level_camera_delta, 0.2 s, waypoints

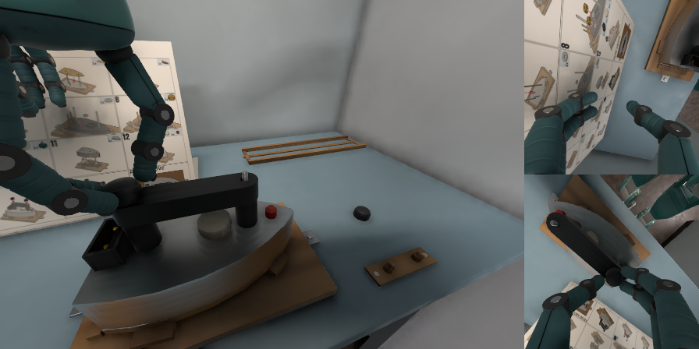R -116 78 121, -1 100 0, -43 0 -90, 21, tips 0 -18 145, 12 21 147, -12 18 147. L -291 35 241, 0 100 0, 49 1 -87, 40, tips 0 30 146, 12 -27 146, -12 -28 147. Base. Head -8 32. Camera 227, 0 53 85, 100 0 0

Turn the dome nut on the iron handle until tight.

R500501500500448500502t500498500i500500500m500501500 L500500500500500500501t500500500i500500500m500500500 B500500500 E500500
